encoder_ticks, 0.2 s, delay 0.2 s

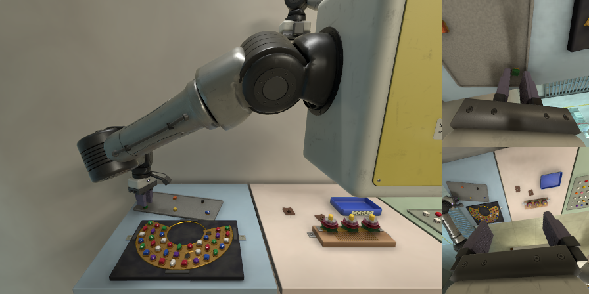R joints 124 4 -99 67 124 -97 63, 525 46 569, 0 0 -100, 0 -100 0, 94. L joints 26 61 -37 70 68 -74 -119, 457 588 36, 0 -1 -100, -89 45 0, 21. Torso joints 420. Camera -340 317 456, 97 -2 -25, -2 -100 1
3457,2089,919,2809,3455,941,2761,94,2338,2741,1627,2844,2821,1204,700,21,420

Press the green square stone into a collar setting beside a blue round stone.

3457,2089,919,2809,3455,941,2761,94,2337,2730,1623,2828,2814,1215,694,21,420
